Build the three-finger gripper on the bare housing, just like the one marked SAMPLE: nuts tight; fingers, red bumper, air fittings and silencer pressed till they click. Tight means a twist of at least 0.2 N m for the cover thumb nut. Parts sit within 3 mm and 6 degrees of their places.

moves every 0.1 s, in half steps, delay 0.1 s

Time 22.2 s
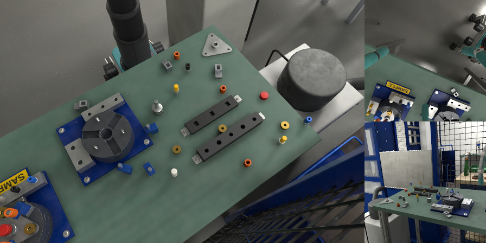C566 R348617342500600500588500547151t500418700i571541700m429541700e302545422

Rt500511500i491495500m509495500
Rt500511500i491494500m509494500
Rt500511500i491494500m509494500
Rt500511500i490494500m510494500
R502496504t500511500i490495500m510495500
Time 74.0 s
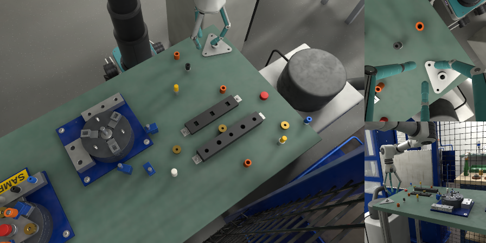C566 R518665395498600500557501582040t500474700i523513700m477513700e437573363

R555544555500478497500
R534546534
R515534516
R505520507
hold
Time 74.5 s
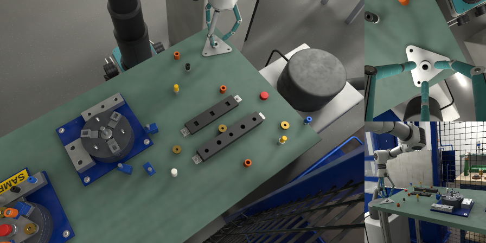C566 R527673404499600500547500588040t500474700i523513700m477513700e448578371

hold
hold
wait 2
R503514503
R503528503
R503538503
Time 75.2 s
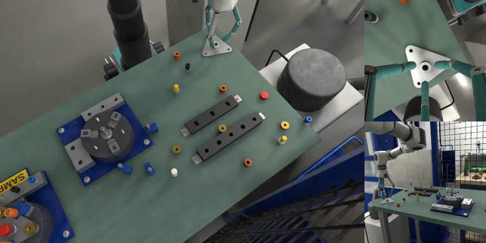C566 R527675404500600500547500588040t500474700i523513700m477513700e448579371

R502536504
R500524503
R500512503
hold
Rt500503500i497499500m503499500
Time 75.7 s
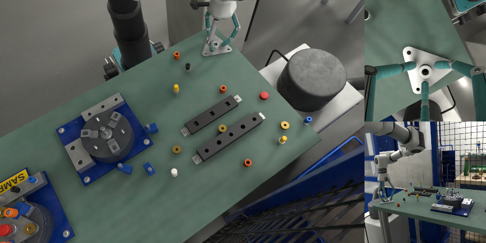C566 R528681404500600500547500588040t500474700i523513700m477513700e448583373

Rt500506500i495498500m505498500
Ri495498500
Rt500506500i495497500m504497500
Ri496497500m504497500
Rt500505499i495497499m505497499
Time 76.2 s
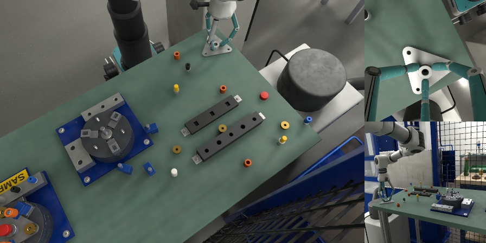C566 R528681404500600500547500588027t500481700i517510700m482510699e448583373

Rt500509497i490494496m510494496
Rt500514495i484490494m516491494
Rt500512496i485491494
Rt500512496i484490494m515491494
Rm515491494
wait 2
R497478500
R492458494498498499500
R475444474498494499500
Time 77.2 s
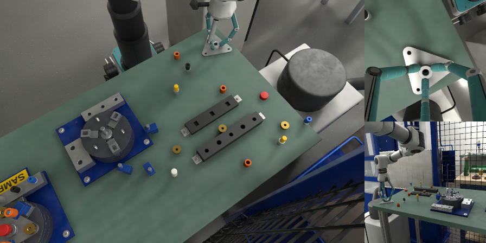C566 R528681404500600500547500588022t500483699i515510699m485509699e448583373

R454440453500492500500
R431448430500490500500
R415454414502488501500
R406460407502488501500
R403462401500488500500
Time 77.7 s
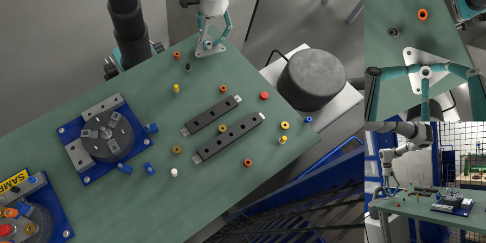C566 R518670394500600500543500590022t500483699i515510699m485509699e437576364

R401464400499488502500e387466456
R401464400499488502500e389464463
R403464401499488502500e391464470
R403464401500488503500
R403464401502488501500
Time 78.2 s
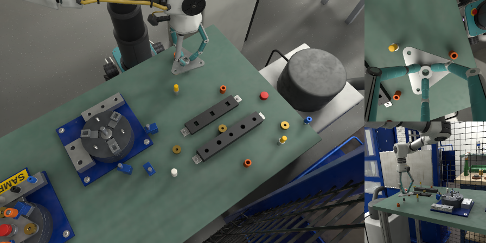C566 R499664373500600500535500594022t500483699i515510699m485509699e415569355

R401464400502488501500i484489493
R401464400500488500500
R401462400499488502500
R403462401499488502500
R403464401499488502500
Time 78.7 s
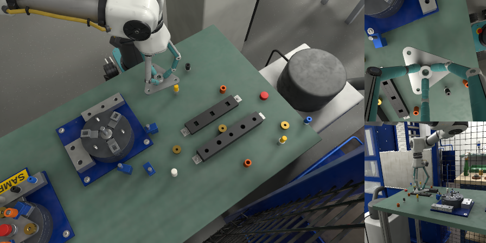C566 R480657353500600500527499596022t500483699i515509699m484509699e393564352

R403464401499488502500
R401464400499488502500e419478512
R403464401499488502500e429480513
R404468403500488500500e436482514
R412478412500488500500
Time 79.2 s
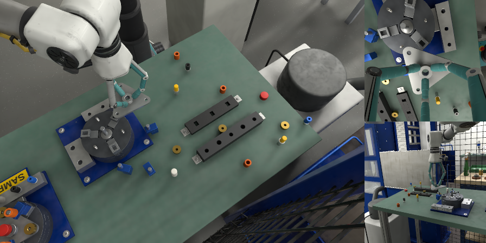C566 R460650332500600500519500598022t500483699i515509699m484509699e376560354

R423494421500490500500
R445514445499492502500
R466530466
R485526487
hold
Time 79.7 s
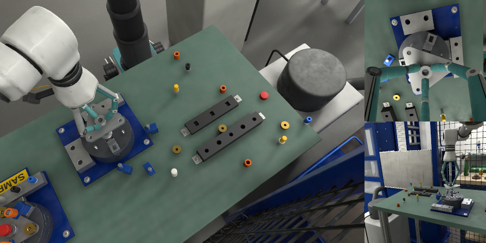C566 R446650317500600500512500599022t500483699i515509699m484509699e368559356

R500504503
R500498503498500499500
hold
hold
hold
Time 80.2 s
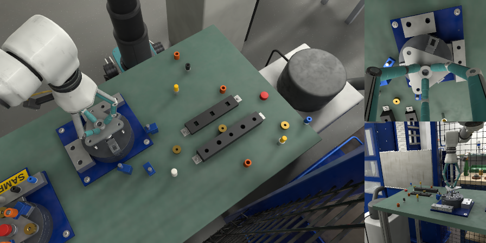C566 R445653316500600500512500599022t500483699i515509699m484509699e368560356

R500506503502500501500
R500516503
R500520503
R502516501502500501500
R500512503
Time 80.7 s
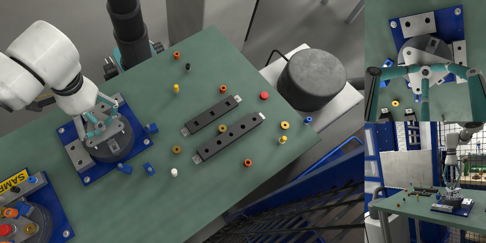C566 R445655316499600501512499599022t500483699i515509699m484509699e368561356

R502512504
R502514504
R502516504
R500518503
R500516503
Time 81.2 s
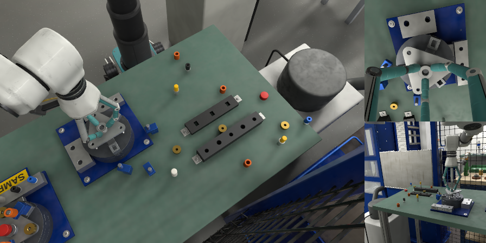C566 R445659316499600501512499599022t500483699i515509699m484509699e370563355

R500514503
R500512503
R500512503
R500514503
R500518503
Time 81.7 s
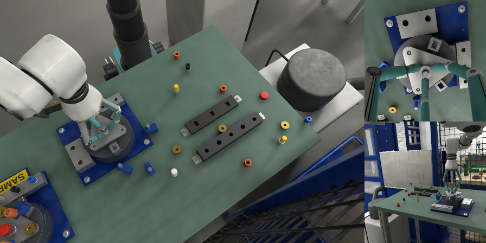C566 R445662316499600501512499599022t500483699i515509699m484509699e370565355

R502522504
R502516504
hold
hold
hold
Rt500506498i492494497m508495497
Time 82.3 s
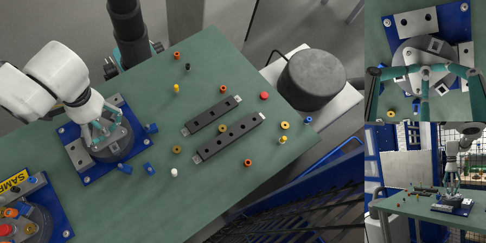C566 R445665316499600501512499599025t500482699i517510700m484509699e371566356

Rt500501500i500500501m500500501
Rt500499500i501501500m499501500
Rt500499500i501501500m499501500
Rt500498499i501501499m498501499
Rt500497500i502501500m498501500
Rt500495500i504502500m496502500
hold
Rt500496500
Ri501500500
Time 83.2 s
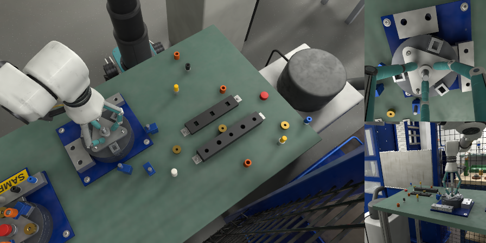C566 R445666316499600501512499599036t500475699i521513699m479512699e371566356

hold
Rt500500501
Rt500502500i496498499m503498500
Rt500507498i490494497m509495497
Rt500501500i501501500m499501500
Rt500498501m496503501
R500494503i506504502m494504502
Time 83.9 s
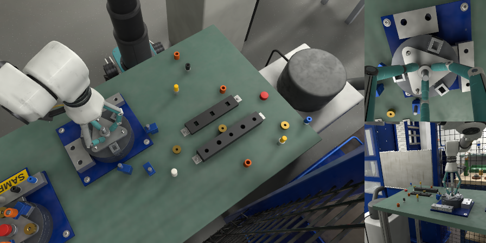C566 R445666316499600501512499599030t500478699i518511698m482511698e371566356

R500476503i502501501m498501501
R503458503500498500500t500498500i501500500m499500500
R517438499500490500500
R534434497500478500500
R555450494500454500500
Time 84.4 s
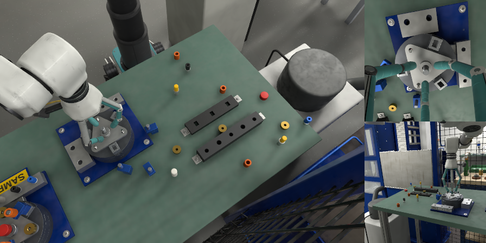C566 R446659316499600501509499600038t500474699i522513699m478513699e370564355

R573472491500434500500
R586496489500418500500
R590510487500414497500
R591522489500412497500
R588526489500410497500
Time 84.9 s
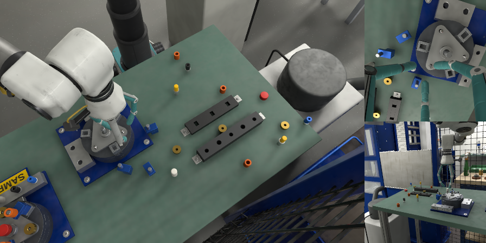C566 R461656314499600501463498593038t500474699i522513699m478513699e383564353

R588528489498410499500
R588528489498410499500
R590528490498410499500
R588528489497410497500
R584530491497410497500
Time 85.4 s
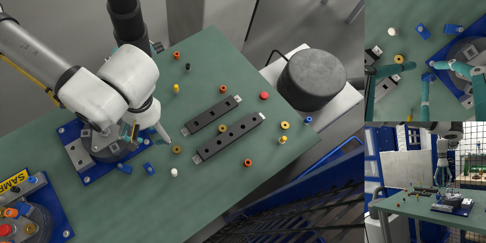C566 R479662311499600501416499554038t500474699i522513699m478513699e402568353

R576534491497410497500
R563536494498408499500
R552538495498414499500
R537544497498436499500
R524544500498462499500
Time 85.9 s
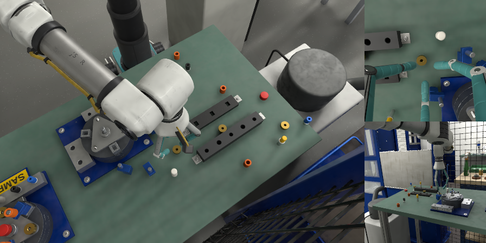C566 R492670309500600501400500496038t500474699i522513699m478513699e419574357

R512532502
R503518503
hold
hold
hold
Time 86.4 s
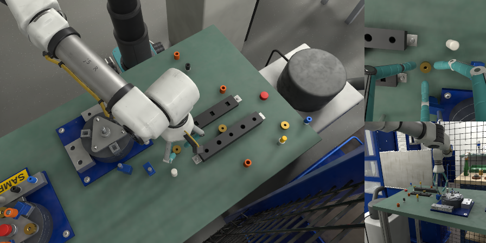C566 R495675308500600500401500485038t500474699i522513699m478513699e425578359

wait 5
R499510504
R499524504
R499534504
R499534504
hold
